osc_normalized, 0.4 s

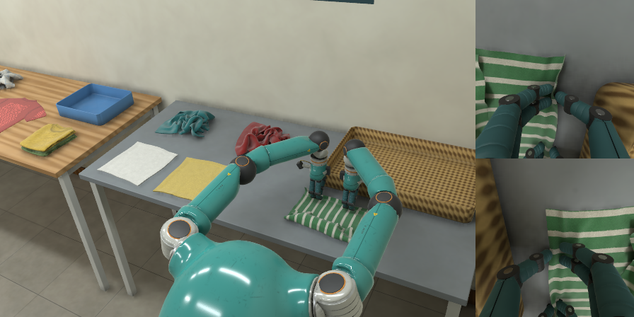R 665 -77 16, 1 1 -100, -100 -1 -1, 10, tips 0 -12 144, 12 15 146, -12 14 146. L 671 50 15, 0 0 -100, 100 1 0, 4, tips 0 9 143, 12 -11 145, -12 -12 145. Base. Camera -627 -489 1153, 68 47 -56, 50 -86 -10

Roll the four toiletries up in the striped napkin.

[0.000, 0.000, -0.003, 0.000, 0.000, 0.000, 1.00, 0.000, 0.059, -0.023, 0.000, -0.055, -0.019, 0.000, -0.053, -0.021, -0.001, 0.001, -0.004, 0.000, 0.000, 0.000, 1.00, 0.000, -0.025, -0.008, 0.000, 0.021, -0.007, 0.000, 0.021, -0.008, 0.000, 0.000, 0.000]
